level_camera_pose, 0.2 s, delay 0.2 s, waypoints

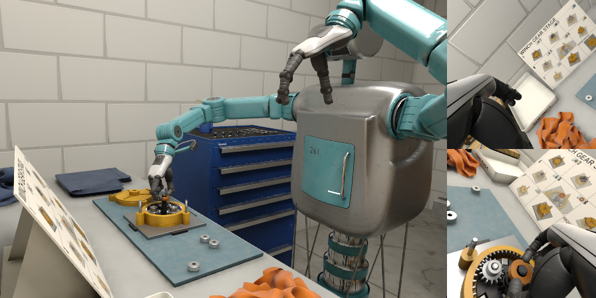R -167 342 972, 17 98 -6, -41 1 -91, 17, tips 17 24 107, 17 68 108, 6 45 62. L 160 13 650, 0 100 0, 87 0 49, 96, tips 15 12 123, 21 -106 124, 4 -106 125. Base. Camera 1226, 1 18 98, 100 -4 0
R458586493517598494459501409017t500500500i500500500m500500500 L540503412500600500587500549096t500500500i500500500m500500500 B500500500

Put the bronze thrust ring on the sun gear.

R458589493516599493458500409002t500506498i501493497 L540503413500600500587500549096
